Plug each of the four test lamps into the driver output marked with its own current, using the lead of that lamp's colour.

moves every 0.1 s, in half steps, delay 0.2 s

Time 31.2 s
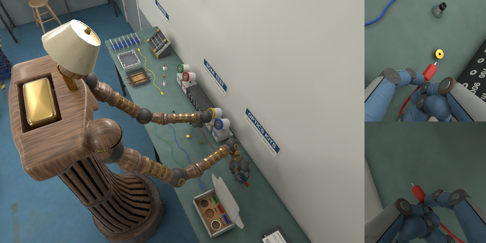C553 R588895434536581454450558564000t500519649i511500675m500476610r490500674e478836404 L509896557474582552462442572000t500481651i513497676m500523610r492495674e422840518

R427428535498476500500 L456430526501528502500
R425428535498476500500 L456428528502528500500
R427428537498478500500 L456428528502528500500
R427428537498478500500 L456428528503526503500
R431434534496478499500e480510497 L460434527505524503500
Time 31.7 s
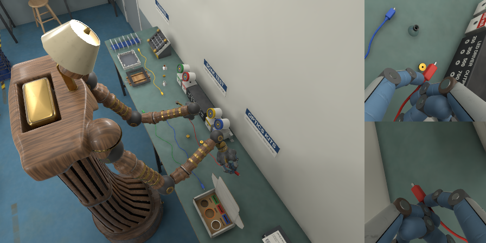C553 R569876443546581464437559552000t500519650i511500675m500476610r490500674e463846399 L498876564489582556482443580000t500481650i513497676m500524610r492495674e405849521

R439442530496482499500 L465442524506522501500
R453454523498486500500 L473454518504518501500
R469470515498490500500 L481470512503512503500
R483484508 L490484506
hold
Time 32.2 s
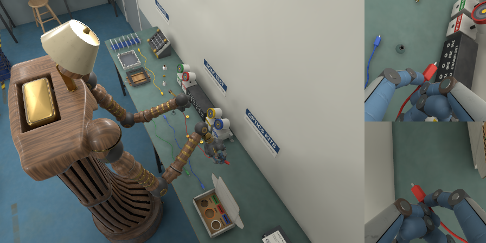C553 R555862451552580471431560540000t500519649i511500675m500476610r490500674e457849399 L490862569500580560498440580000t500481649i513497676m500524610r492495674e397852521

L498498501
hold
hold
hold
B500506500
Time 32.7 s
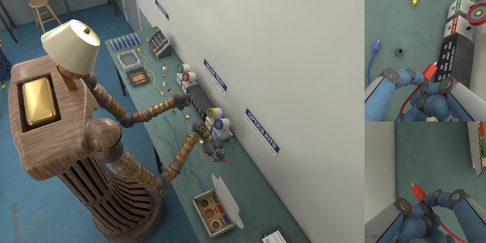C553 R555861451552580470431560540000t500519650i511500675m500476610r490500674e457849399 L490862570499580560498440580000t500481650i513497676m500524610r492495674e397852521

B499514500
B498523499
B497532500
B496540500
B495547500
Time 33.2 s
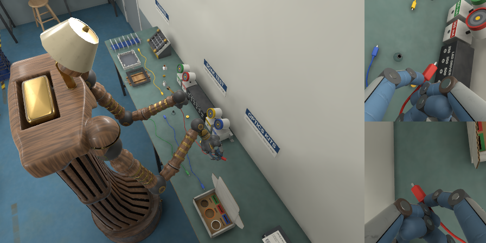C553 R549862461552580470430560540000t500519649i511500675m500476610r490500674e453849407 L484862580499580561498439580000t500481649i513497676m500524610r492495674e392852529

B495553500
B495558500
B494561500
B494565500
B494567500
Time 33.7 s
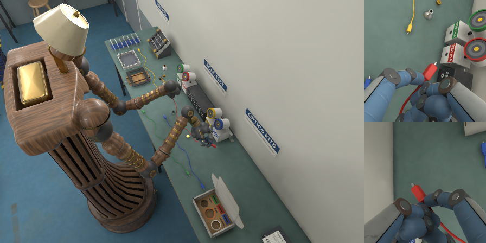C553 R535862485552580470431560540000t500519650i511500675m500476610r490500674e437849433 L470862604499580560498440580000t500481649i513497676m500524610r492495674e377852555

B494568500
B493567500
B494566500
B494563500
B494559500
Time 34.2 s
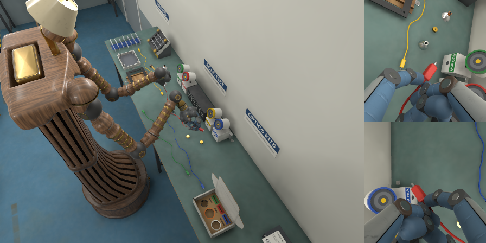C553 R514861520552580470431560540000t500519649i511500675m500476610r490500674e419849465 L450862639499580560498440580000t500481650i513497676m500524610r492495674e359852587

B495554500
B496549500
B496542500
B497534500
B498526500
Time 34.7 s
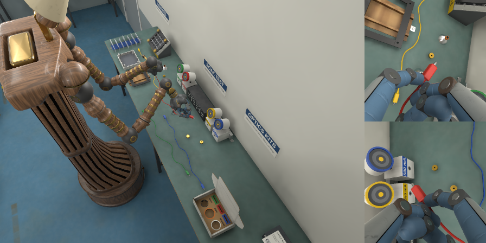C553 R500861544552580470431560539000t500519650i511500675m500476610r490500674e404849490 L436862663499580560498440580000t500481649i513497676m500524610r492495674e344852612

B498517500
B499509500
hold
hold
hold
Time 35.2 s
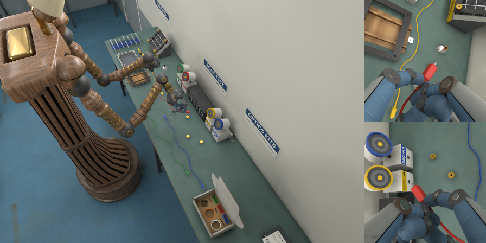C553 R497861550552580470431560540000t500519649i511500675m500476610r490500674e400849497 L433862668499580560498440580000t500481650i513497676m500524610r492495674e340852620

hold
hold
hold
R496498507500496500500 L502498499500504500500
R494498517500492500500 L507498496498510500500
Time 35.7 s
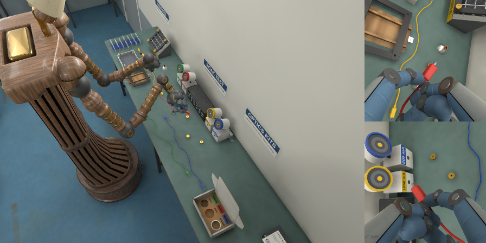C553 R497861549552580470431560540000t500519649i511500675m500476610r490500674e400849497 L433862668499580560498440580000t500481649i513497676m500524610r492495674e340852620

R492498531500486500500 L517498492498518500500
R489498545501480502500 L525498490498526500500
R486498556501472502500 L532498488498532500500
R485498566500468500500 L534498486498536500500
R485500568500468498500 L537500485500538500500
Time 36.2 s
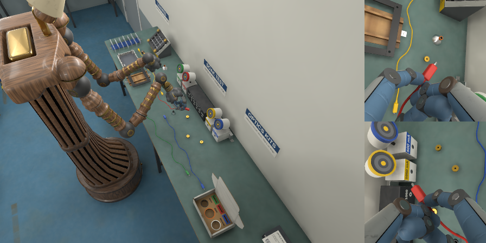C553 R495862562556581481423559525000t500519650i511500675m500476610r490500674e400848498 L440862665512581558517441579000t500481650i513497676m500524610r492495674e339852620

R485500568500468498500 L537500485500538498500
R485504568502468500500 L539504485500538498500
R485508566502468500500 L539506485500538498500
R486510564500468500500 L537510485500538498500
R485514566500468498500 L537514485500538498500
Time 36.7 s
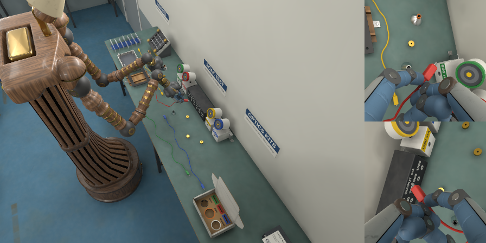C553 R492863579559580496420559504000t500519649i511500675m500476610r490500674e401848500 L451863661530581551541441569000t500481649i513497676m500524610r492495674e337853620

R488524563502470499500 L534524486500534498500
R490536555502474499500 L532534489500530498500
R493556544502480499500 L525552490500524498500
R495576536502486499500 L519570488499518498500
R497592526502490500500 L515584489499512498500
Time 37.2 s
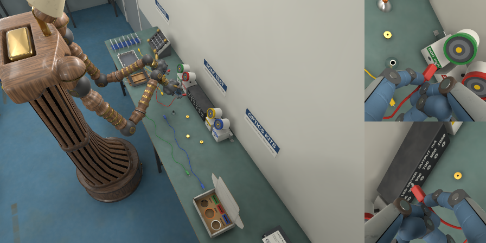C553 R490872596559580511422560484000t500519650i511500675m500476610r490500674e400848501 L461872657544580541560440553000t500481650i513497676m500524610r492495674e334854620

R497600522502492500500 L512590493500506498500
R502596517502490499500 L508582494500504498500
R505586514500486500500 L506566493500504498500
R508568508500482500500 L503544497
R511548505502480499500 L500524498
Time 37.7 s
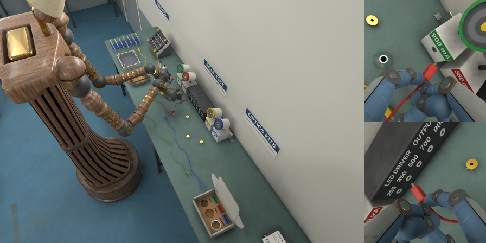C553 R490899604557580518424560474000t500519649i511500675m500476610r490500674e396850502 L466895655547580537563440549000t500481649i513497676m500524610r492495674e330855618

R510530501502484499500
R506516500502488500500 L496500499500502500500
hold
hold
L498498500
